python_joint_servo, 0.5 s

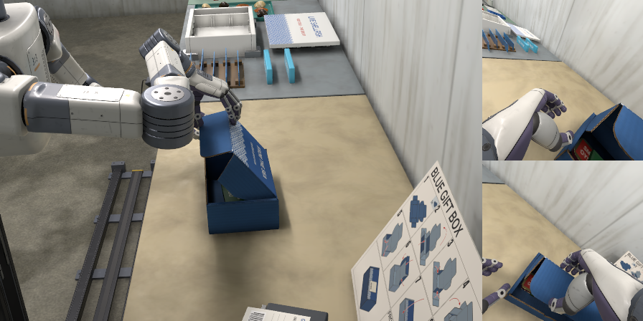R joints 83 13 -86 109 44 -98 93, 506 51 210, 6 0 -100, 100 -3 6, 63, tips 15 8 124, 21 86 126, 4 86 125, -13 86 122, -27 88 110. L joints 12 42 -51 133 -25 -82 143, 484 162 119, 73 -44 -52, -50 -87 4, 39, tips 15 -20 124, 21 -74 125, 4 -74 125, -12 -74 121, -27 -76 109. Torso joints 711. Base. Camera 444 -1336 843, 7 88 -48, 99 -11 -4
right.servo_j([1.454, 0.223, -1.501, 1.907, 0.768, -1.718, 1.620])
right.gripper.move(0.063)
right.move_thumb(0.015, 0.008, 0.124)
right.move_index(0.021, 0.086, 0.126)
right.move_middle(0.004, 0.086, 0.125)
right.move_ring(-0.013, 0.086, 0.122)
right.move_little(-0.027, 0.088, 0.110)
left.servo_j([0.203, 0.733, -0.887, 2.324, -0.443, -1.437, 2.504])
left.gripper.move(0.039)
left.move_thumb(0.015, -0.020, 0.124)
left.move_index(0.021, -0.074, 0.125)
left.move_middle(0.004, -0.074, 0.125)
left.move_ring(-0.012, -0.074, 0.121)
left.move_little(-0.027, -0.076, 0.109)
torso.move(0.711)
base.move(0.000, 0.000, 0.000)

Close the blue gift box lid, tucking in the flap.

right.servo_j([1.454, 0.223, -1.500, 1.906, 0.769, -1.718, 1.620])
right.gripper.move(0.062)
right.move_index(0.021, 0.085, 0.126)
right.move_middle(0.004, 0.085, 0.126)
right.move_little(-0.027, 0.087, 0.110)
left.servo_j([0.631, 0.965, -1.014, 2.080, 0.178, -0.839, 1.895])
left.gripper.move(0.059)
left.move_thumb(0.015, -0.007, 0.124)
left.move_index(0.021, -0.086, 0.125)
left.move_middle(0.004, -0.086, 0.125)
left.move_ring(-0.012, -0.087, 0.121)
left.move_little(-0.027, -0.088, 0.109)
